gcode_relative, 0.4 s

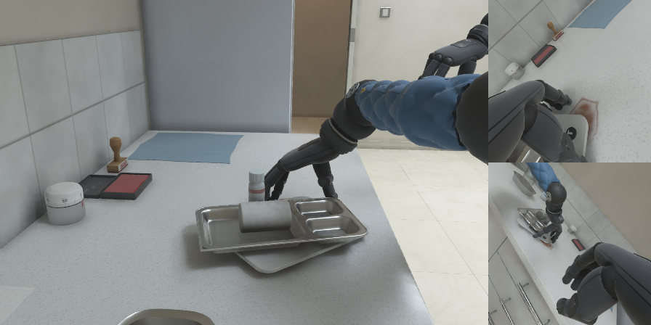R 364 111 169, 20 19 -96, 32 91 25, 23, tips 17 27 123, 25 66 124, 6 67 125, -13 40 66. L 409 467 17, 1 -1 -100, -85 -53 0, 96, tips 17 15 121, 29 -102 125, 6 -107 125, -18 -109 121. Camera -95 998 345, 74 -59 -33, -62 -78 -1

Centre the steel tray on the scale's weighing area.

T1 G91 G1 X-0.1 Y0.4 Z0.0 A0.0 B0.0 C0.0 S22.9
T2 G91 G1 X-31.1 Y35.3 Z-0.3 A0.0 B0.0 C0.0 S87.4
T2 M100 (thumb) -0.2 -1.8 0.6
